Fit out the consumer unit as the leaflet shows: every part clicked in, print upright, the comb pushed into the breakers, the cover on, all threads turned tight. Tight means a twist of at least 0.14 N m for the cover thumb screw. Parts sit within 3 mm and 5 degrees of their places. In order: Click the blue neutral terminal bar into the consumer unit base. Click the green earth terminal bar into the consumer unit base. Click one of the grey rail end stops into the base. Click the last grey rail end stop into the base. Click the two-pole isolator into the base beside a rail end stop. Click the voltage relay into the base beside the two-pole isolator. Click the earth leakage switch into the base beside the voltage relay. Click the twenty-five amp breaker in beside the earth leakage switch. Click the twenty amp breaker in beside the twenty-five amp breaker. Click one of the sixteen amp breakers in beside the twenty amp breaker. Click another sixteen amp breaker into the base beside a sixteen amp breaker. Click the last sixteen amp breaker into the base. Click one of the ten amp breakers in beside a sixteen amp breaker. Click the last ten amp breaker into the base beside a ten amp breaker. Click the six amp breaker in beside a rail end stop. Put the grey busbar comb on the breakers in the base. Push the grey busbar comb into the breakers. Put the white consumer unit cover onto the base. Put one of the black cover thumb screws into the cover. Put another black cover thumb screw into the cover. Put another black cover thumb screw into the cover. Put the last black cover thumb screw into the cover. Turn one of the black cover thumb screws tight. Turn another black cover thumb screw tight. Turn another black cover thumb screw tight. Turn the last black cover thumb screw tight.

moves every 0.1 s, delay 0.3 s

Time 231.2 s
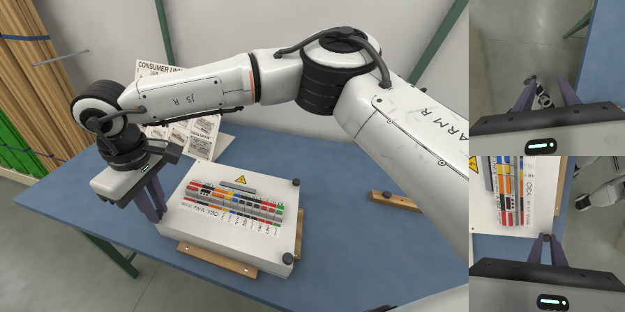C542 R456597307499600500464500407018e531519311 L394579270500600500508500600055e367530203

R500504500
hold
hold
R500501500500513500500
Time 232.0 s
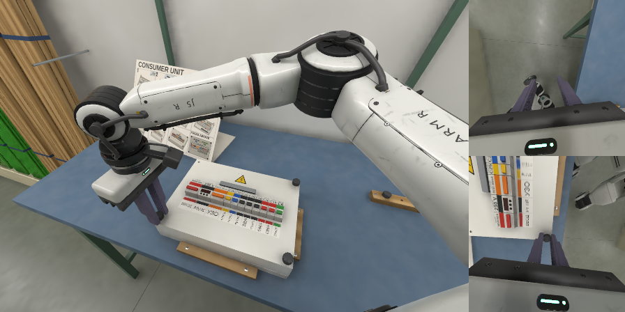C542 R456599307500600500457500410018e531520312 L394579270500600500508500600055e367530203

R500501500500555500500
R500501500500555500500e497490496
R500501500500555500500
R500501500500555500500
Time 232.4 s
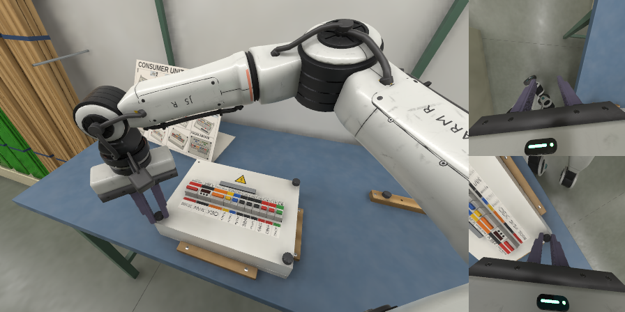C542 R456599307500600500408500461018e530517311 L394579270500600500508500600055e367530203

R500501500499555500500e497490495
R500501500499554500500
R500501500500554500500
R500501500500555500500
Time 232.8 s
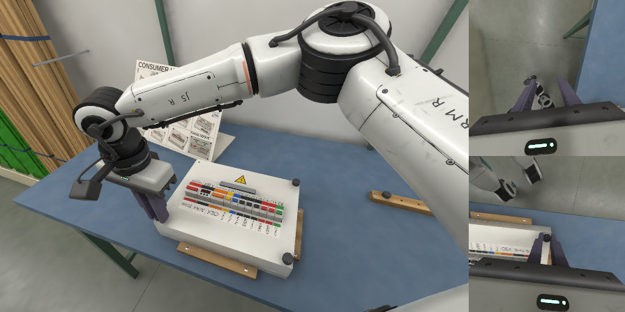C542 R456599307500600500410500544018e529513309 L394579270500600500508500600055e367530203

R500501500500555500500e496488492
R500501500500555500500
R500501500500555500500
R500501500500555500500
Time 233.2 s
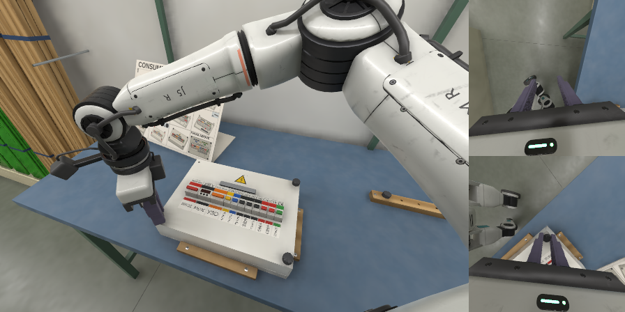C542 R456599307500600500474500596018e528508306 L394579270500600500508500600055e367530203

R500501500500554500500e493487489
R500501500500554500500
R500501500500555500500e497494495
R500501500500555500500e499499499
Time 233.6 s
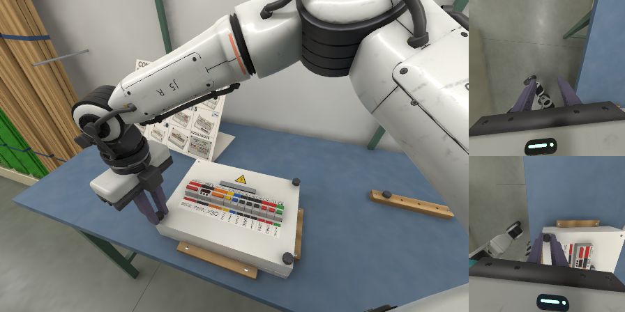C542 R456599307500600500555500583018e526503302 L394579270500600500508500600055e367530203

R500501500500555500500e499499499
R500501500500555500500e500500500
R500501500500554500500e501501501
R500501500500554500500e499500499
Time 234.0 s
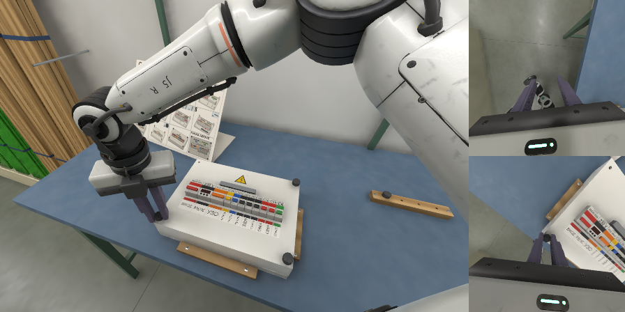C542 R456599307500600500597500524018e524499300 L394579270500600500508500600055e367530203

R500501500500553500514
R500501500500542500500
R500501500500528500500
R500501500500515500500
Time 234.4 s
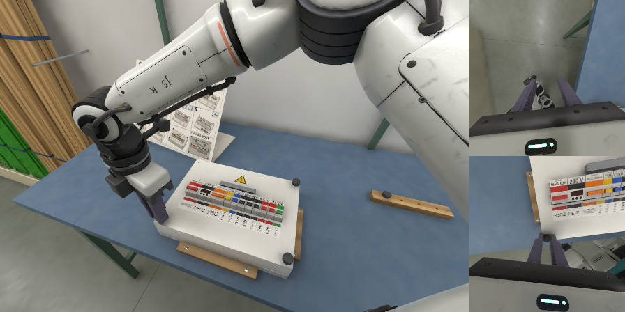C542 R456599307500600500576500435018e523499299 L394579270500600500508500600055e367530203

hold
hold
hold
hold
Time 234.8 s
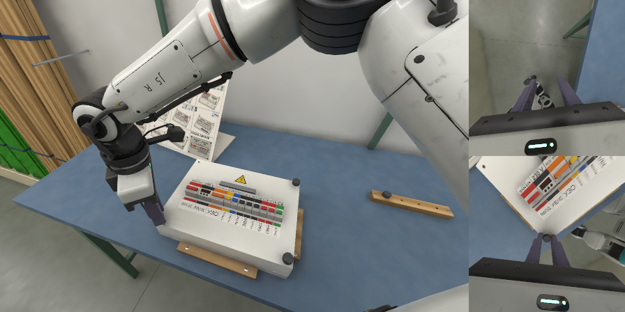C542 R456599307500600500538500408032e522497296 L394579270500600500508500600055e367530203

hold
R503492500500499500500
R508485501500496500500
R522482504500490500500
R537483507500483500504
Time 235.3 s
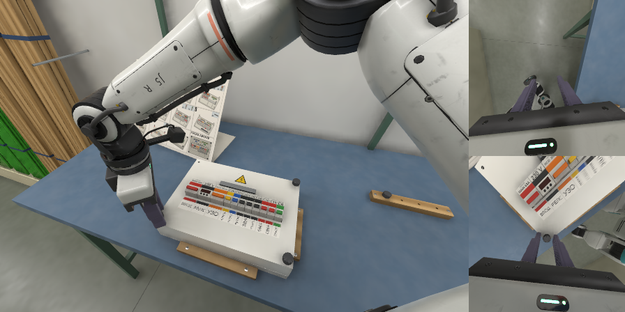C542 R456599307500600500538500408032e522497296 L394579270500600500508500600055e367530203

R547487508500479500500
R552493508500477500500
R554497508500476500500
R554499508499475499500
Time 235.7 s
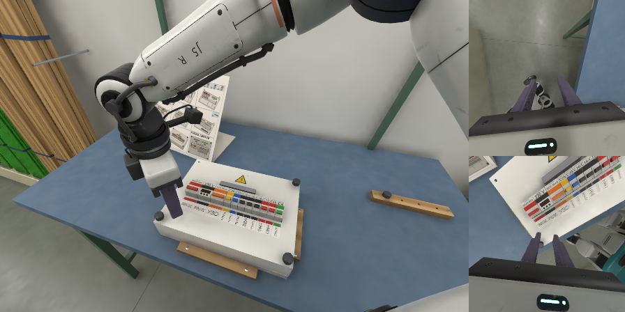C542 R469591309500600500556500417032e532491298 L394579270500600500508500600055e367530203

R554500509499475499500
R554501509500476499500e556511504
R555501508500476499500e559519503
R554500508500476499500e561527501
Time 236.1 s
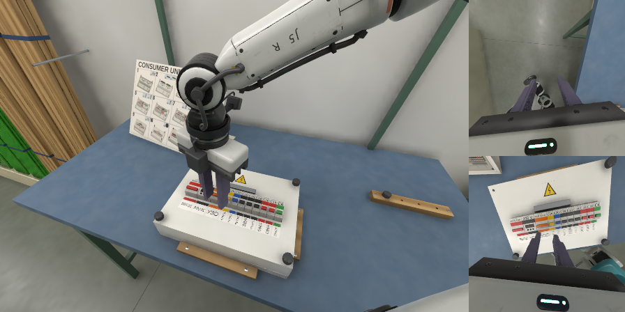C542 R492590313499600500582501443032e556488302 L394579270500600500508500600055e367530203

R554500509500476499500e559528495
R554501509500476499500e557531489
R555501509500476499500e553531483
R554500509500475499500e549531478
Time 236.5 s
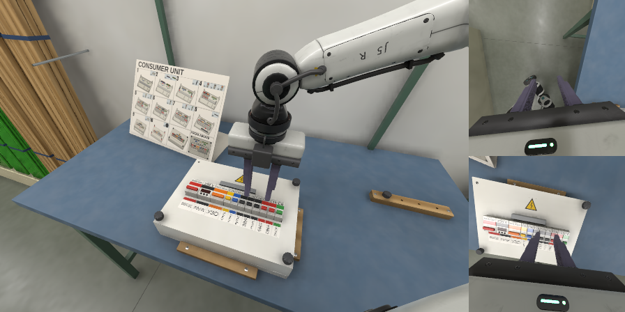C542 R517590317499600500598501478036e584496303 L394579270500600500508500600055e367530203

R554500509500475498500e545532475
R555500509500476498500
R555500509500476499500
R555500509500476499500
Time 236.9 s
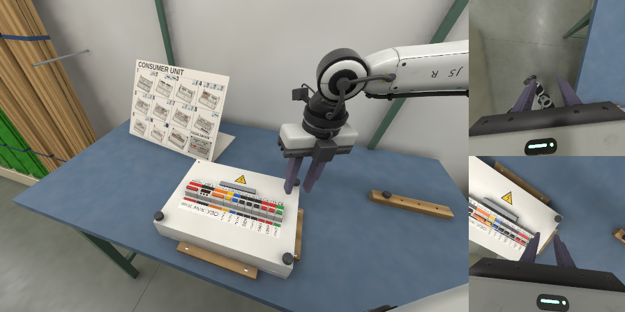C542 R538590320498600500599502511036e609511295 L394579270500600500508500600055e367530202

R555500510500476499500
R555500510500476499500
R555500509500476499500
R555500509500476498500
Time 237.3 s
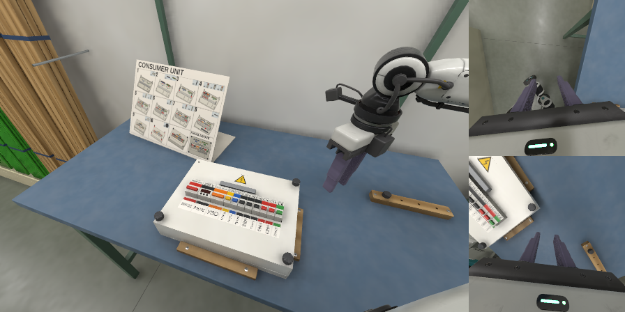C542 R565590324499600500586501551036e625525281 L394579270500600500508500600055e367530203

R554503510501476498500
R552508510500477499500
R546514508500480499500
R538519506500483499500
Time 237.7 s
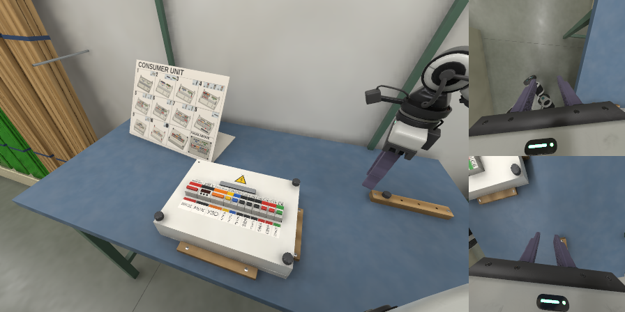C542 R589591328499600500561501580036e632536269 L394579270500600500508500600055e367530203

R525522505500489499500
R515523503500494499500
R507518502501497499500
R503511501
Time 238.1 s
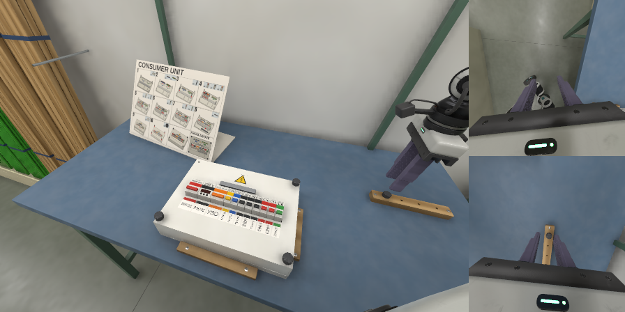C542 R608598331499600499535501594036e634542262 L394579270500600500508500600055e367530203

R500505500
hold
R500500500500500500500
hold
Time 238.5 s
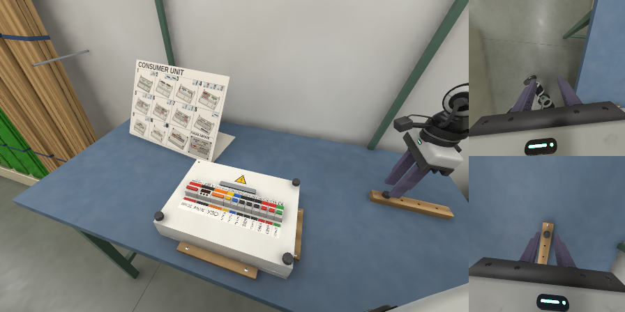C542 R611604332500600500531500595036e634543260 L394579270500600500508500600055e367530203

R500501500
R500507500
R500514500
R500515500
R500512500500500500464
R500506500
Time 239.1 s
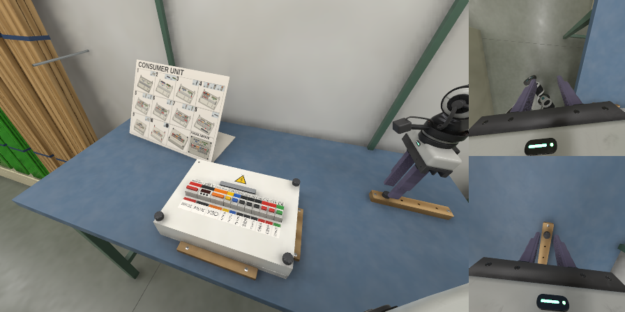C542 R611606332500600500531500595036e634543260 L394579270500600500508500600055e367530203

hold
hold
hold
R500500500
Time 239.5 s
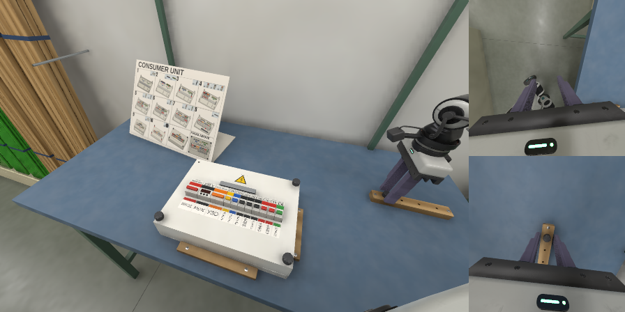C542 R611611331500600500532500595036e634543260 L394579270500600500508500600055e367530203

R500499500
R500495500
R500488500
R500478500
R498470500499499500500
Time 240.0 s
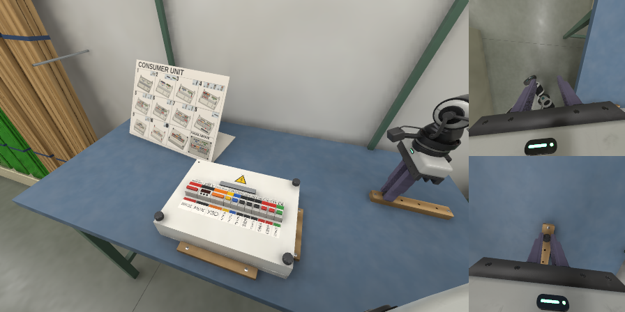C542 R611611331500600500532500595018e634543260 L394579270500600500508500600055e367530203

R489470502499494500500
R478476504500489499500
R465483506500483499500
R455489508499477500500
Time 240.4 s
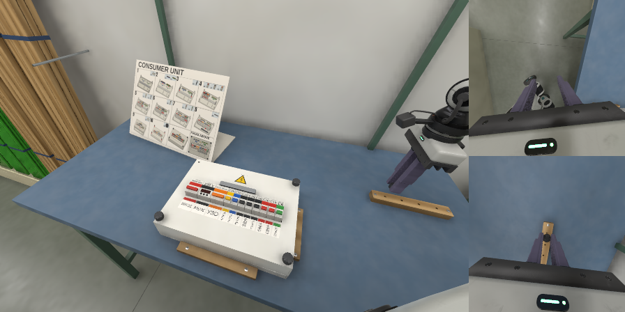C542 R610600332499600500530500595018e634542261 L394579270500600500508500600055e367530203

R449494509499474501500
R447498510500474501500
R448500509500474501500e482479531
R448500509500473501500e479478531
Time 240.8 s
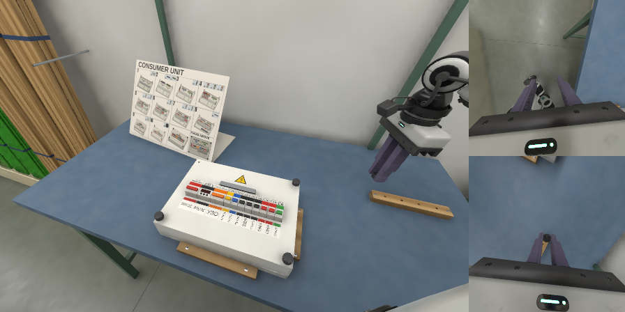C542 R593593335501600499500501600018e631536270 L394579270500600500508500600055e367530203

R447499510501473501500e475480532
R447500509500474501500e472483532
R447500509500474501500e469485531
R448500510500474501500e466486529
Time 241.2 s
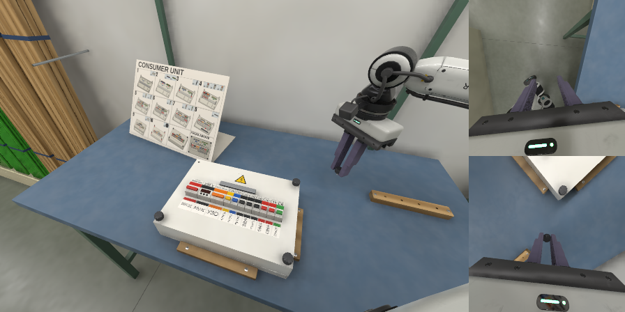C542 R569593339501600499460501592018e623526284 L394579270500600500508500600055e367530203

R448499510500474501500
R447500510501473501500
R447500510501473501500
R448500510500474501500
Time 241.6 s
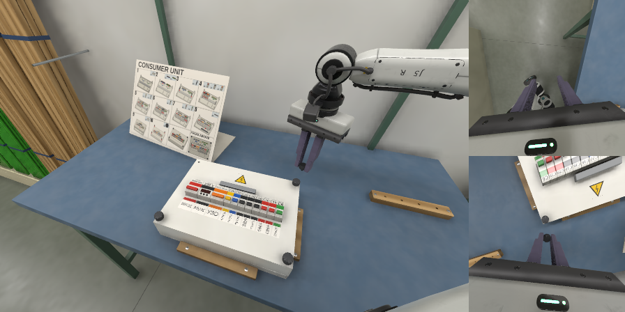C542 R546593343501600499427501568018e608519299 L394579270500600500508500600055e367530203

R448500509500474501500
R448500509501473501500
R447500510501473501500e453500512
R447500510501474501500
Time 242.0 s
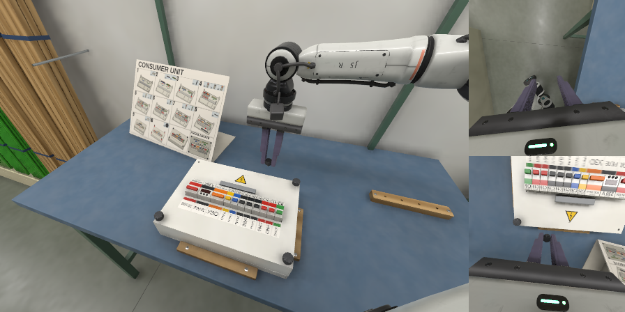C542 R525593347501600499407501537018e589517310 L394579270500600500508500600055e367530203

R448500510501474500500
R450500510501474500500
R454501509501477501500
R460502508501480501500
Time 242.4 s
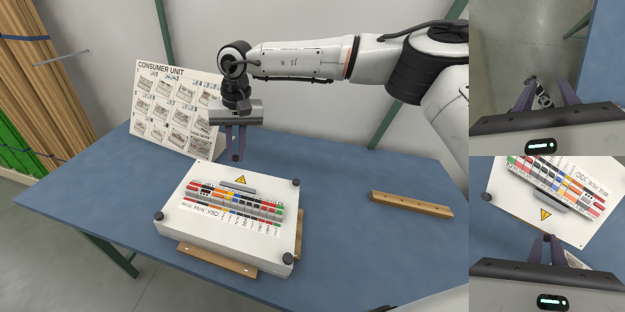C542 R498593351500600499400500491018e567518316 L394579270500600500508500600055e367530203

R469503507501484500500
R476504506501488500500
R484505504501492501500
R492505502501495501500
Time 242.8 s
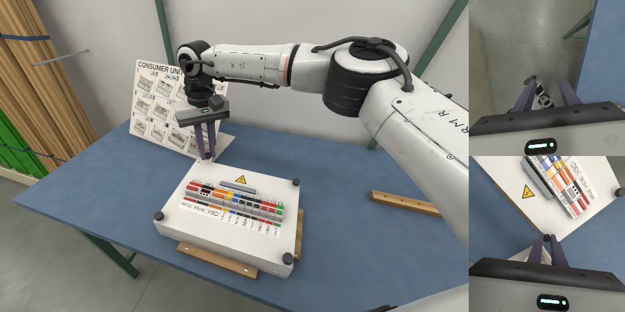C542 R478594355500600499409500458018e544523316 L394579270500600500508500600055e367530203

R497503501
hold
hold
hold
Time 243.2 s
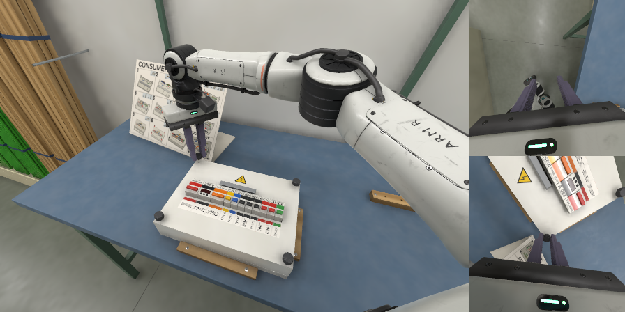C542 R472596356500600500414500448018e535525314 L394579270500600500508500600055e367530203

R500502500500500499500
R500504499
R500504499
R500502500
R500502500
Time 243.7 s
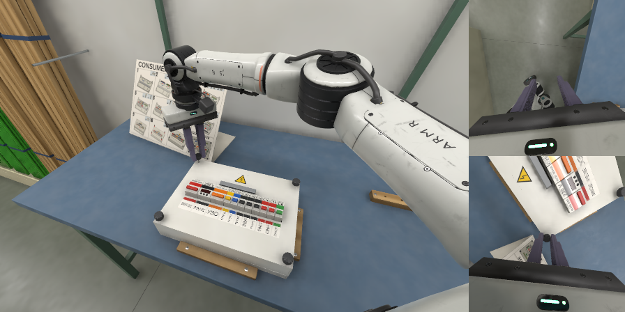C542 R472596356500600500415500448018e534526314 L394579270500600500508500600055e367530203

R500503500
R500504500
R500503500
R500502500
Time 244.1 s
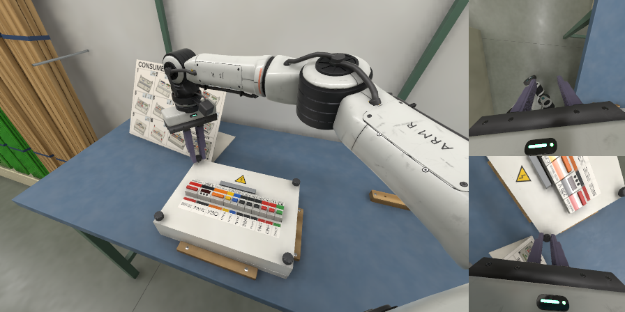C542 R472598356500600500415500448018e534526314 L394579270500600500508500600055e367530203

hold
hold
R500501500500514500500
R500501500500529501500
R500501500500541501500
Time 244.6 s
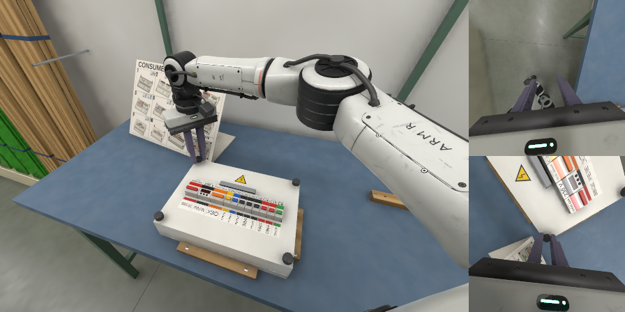C542 R472599356500600500415500448018e534527314 L394579270500600500508500600055e367530203

R500501500500550500500
R500501500500554500500e499495499
R500501500500554500500
R500501500500554500500
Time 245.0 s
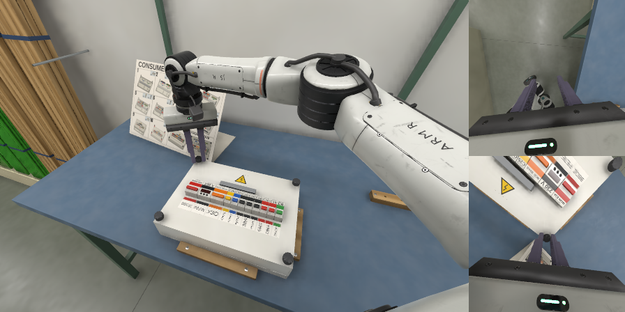C542 R472599356500600500403500476018e535527314 L394579270500600500508500600055e367530203

R500501500500555500500
R500501500500555500500
R500501500500555500500
R500501500500555500500
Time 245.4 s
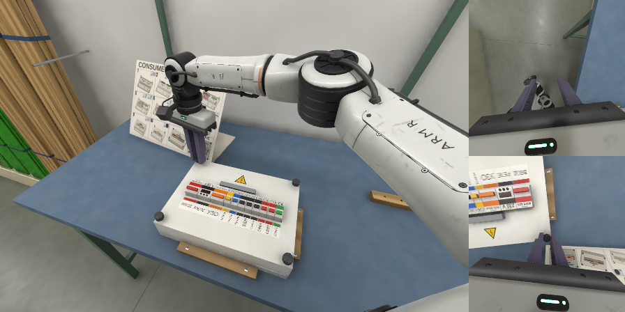C542 R472599356500600500416500555018e534525314 L394579270500600500508500600055e367531203

R500501500500555500500
R500501500500554500500e499494498
R500501500500554500500
R500501500500555500500
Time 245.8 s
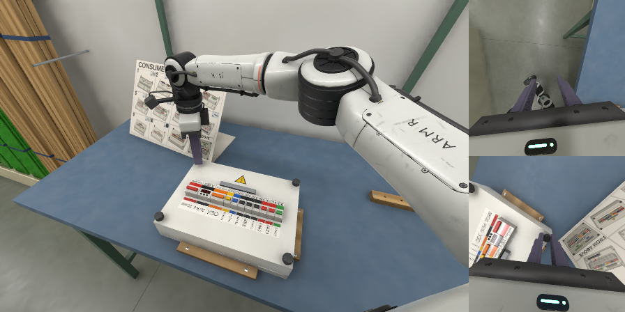C542 R472599356500600500486500599018e534524314 L394579270500600500508500600055e367531203

R500501500500555500500
R500501500500555500500
R500501500500555500500
R500501500500555500500
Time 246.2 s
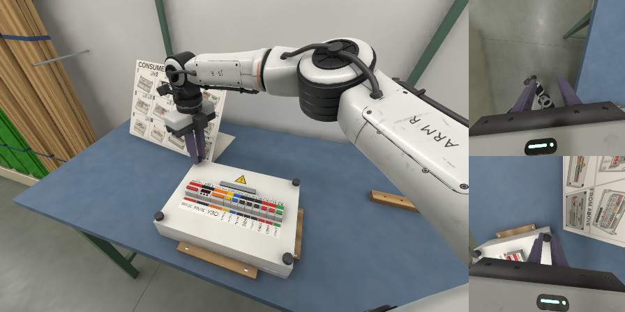C542 R472599356500600500565500576018e533522313 L394579270500600500508500600055e367530203

R500501500500555500500
R500501500500554500500e496493497
R500501500500554500500
R500501500500555500500
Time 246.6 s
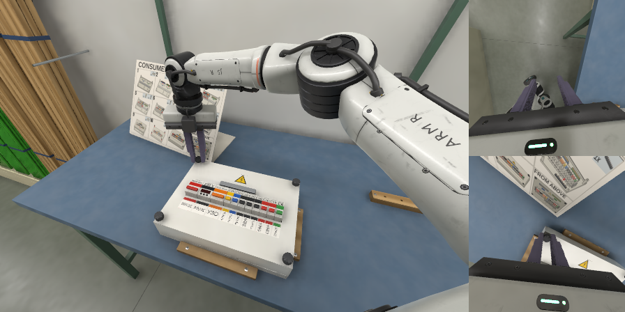C542 R472599356500600500600500491018e533521312 L394579270500600500508500600055e367530203

R500501500500555500500
R500501500500555500500e500500500
R500501500500552500514
R500501500500541500500
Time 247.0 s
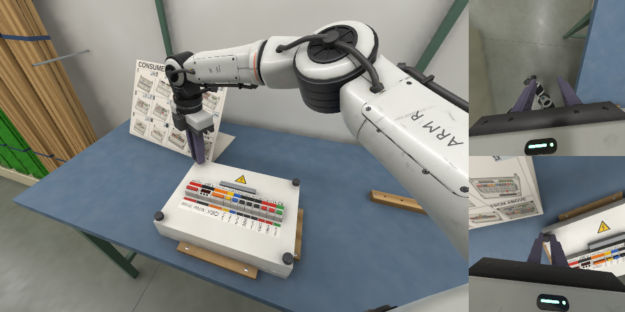C542 R472599356500600500559500419018e531518311 L394579270500600500508500600055e367530203

R500501500500529500500
R500501500500515500500
R500499500500504500500
hold
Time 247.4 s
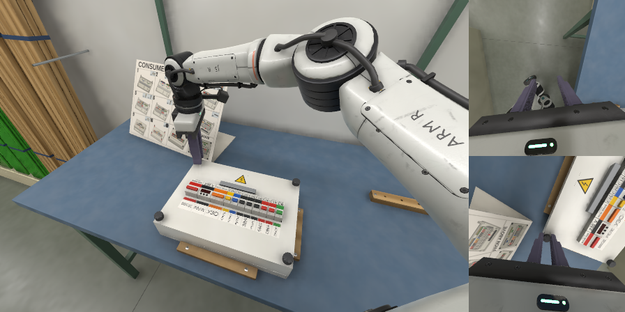C542 R472599356500600500488500401022e531517311 L394579270500600500508500600055e367530203

hold
hold
hold
R500492500
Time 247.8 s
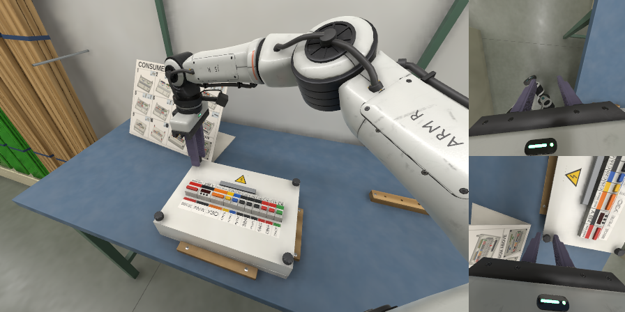C542 R472599356500600500474500403032e531517311 L394579270500600500508500600055e367530203

R500482500
R500470500
R500462500
R500464500
R500471500
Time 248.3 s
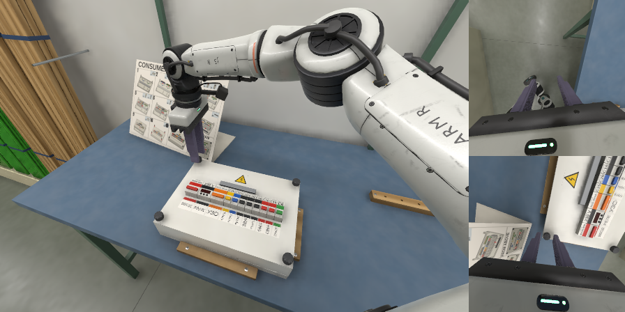C542 R472595356500600500474500403032e531515310 L394579270500600500508500600055e367530203

R500481500
R500489500
R500495500
hold
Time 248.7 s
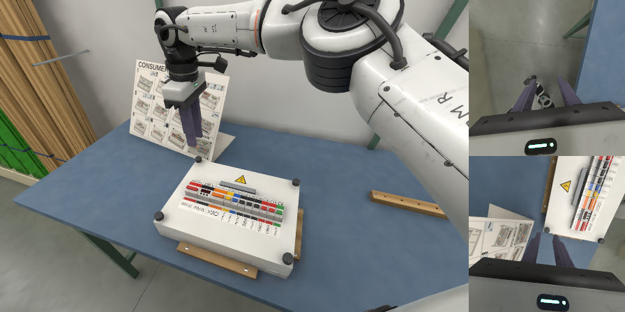C542 R472579356500600500474500403032e530510308 L394579270500600500508500600055e367530203

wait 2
R500500500
B499500499
B499500491
B500500476
R502500501 L501500501 B501500459
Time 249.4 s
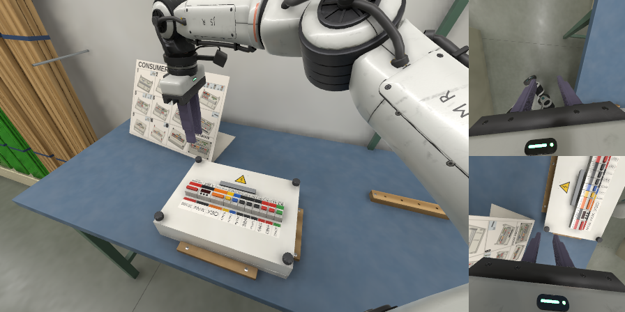C542 R472577356500600500474500403032e530509307 L394579270500600500508500600055e367530203

L501500502 B500500447
B500500439
B500500435
R500500500500501500500 B500500437
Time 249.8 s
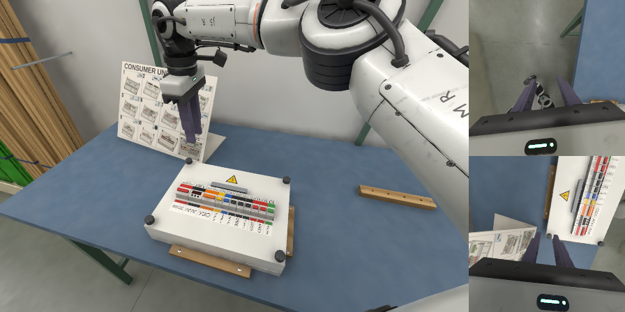C542 R473577356500600500474500403032e530509308 L394579270500600500508500600055e367530203

B500500444
R500500500500500500500 L500500500 B500500455
B500500469
R499500499 B500500486
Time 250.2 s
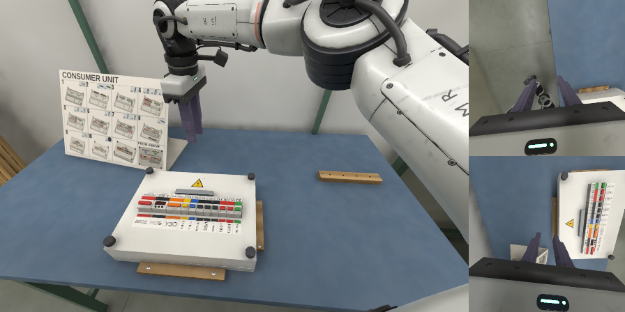C542 R473577356500600500474500403032e532509307 L394579270500600500508500600055e367530206

R498500499 L499500498
L499500498
hold
hold
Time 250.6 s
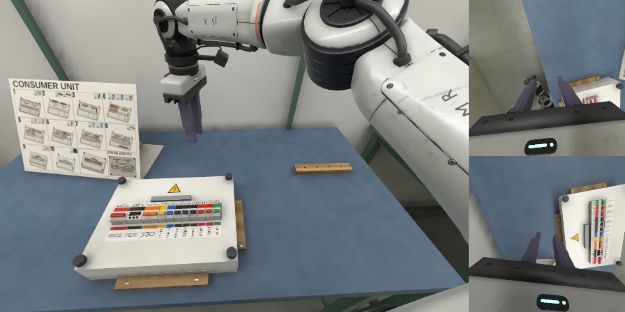C542 R473577356500600500474500403032e530509308 L394579270500600500508500600055e367530203

R501501499500493500500 L502501503500494500500
R502501498500484500507 L503502507500486500485
R504502497500471500500 L506503514500476500500
R506504496500460500500 L509504520500466500500
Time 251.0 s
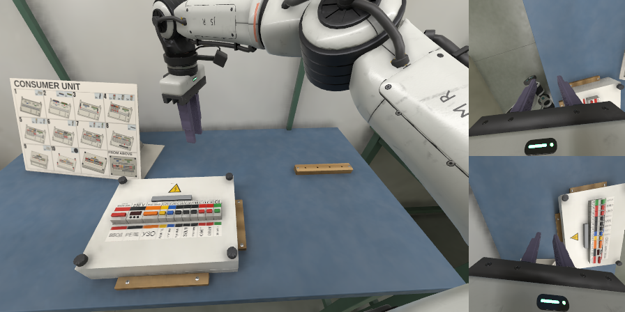C542 R472577356500600500474500403032e530509307 L394579270500600500508500600055e367530203

R507505495500453500500 L510505524500459500500
R507505495500449500500 L511505526500455500500
R508505495500448500500 L511505525500454500500e504494525
R508505495500448500500 L511505525501455500500e505493523
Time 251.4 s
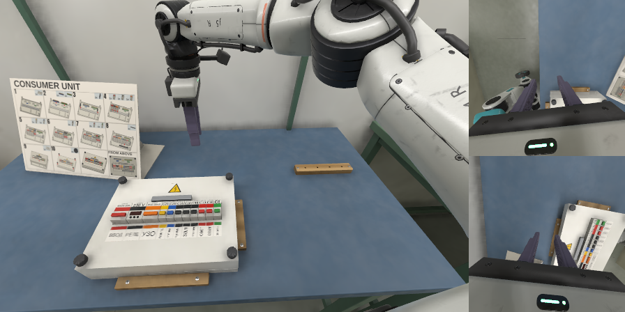C542 R474578355500600500516500401039e534508309 L397580276500600500472500596055e367530209

R507505494500448500500 L511505526501455500500e506495524
R507505494500448500500 L511505526500454500500e507496525
R508505495500448500500 L511505525500454500500e508497525
R508505494500448500500 L512505525501455500500e509497524
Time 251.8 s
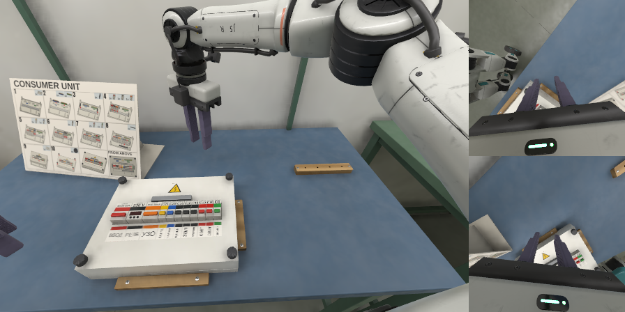C542 R477580352500600500582500443039e540509311 L402583287500600500417500556040e369527221

R507505494500448500500 L511506526501455500500e510497524
R507505494500448500500 L511505526501454500500e511497524
R508505495500448499500 L511506525500454500500e512496523
R508505495500448499500 L511505525500455500500e513498523
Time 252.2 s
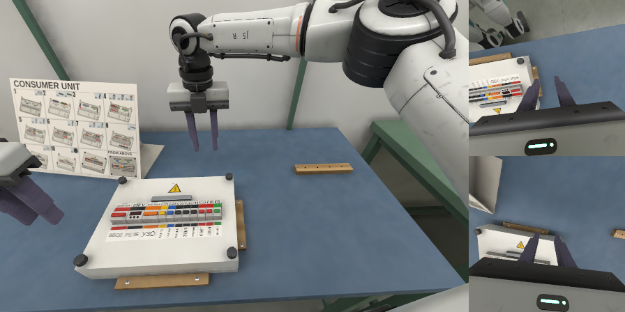C542 R481582350500600500598500520039e547510313 L407585299500600500401500489040e373526232

R507505494499448500500 L511505526501455500500e513500522
R507505494499448500500 L511505526501454500500e514498521
R507505495500448500500 L511505525501454500500
R508505495500448500500 L512505525501455500500
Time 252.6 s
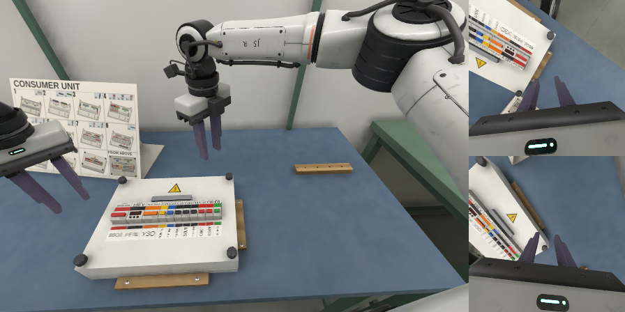C542 R484584347500600501553499585039e552513315 L411587310500600499432499427040e378524244

R508505494500448500500 L511506525500455500500
R508505494500448500500e511503501 L510507525500456501500
R507505495500448500500 L510509522501460501500
R507505495500448499500 L508509519501466500500
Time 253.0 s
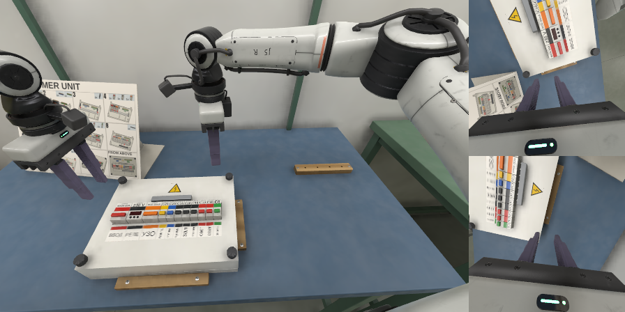C542 R487587345500600500476500597039e557516316 L417590322500600500496500400040e385524254

R507505494500448499500 L506511515501474500500
R507504494500449500500 L505512511501481500500e509501508
R508506494500449500500 L503510506501488500500e505501505
R508507495500449499500 L501507503501495500500
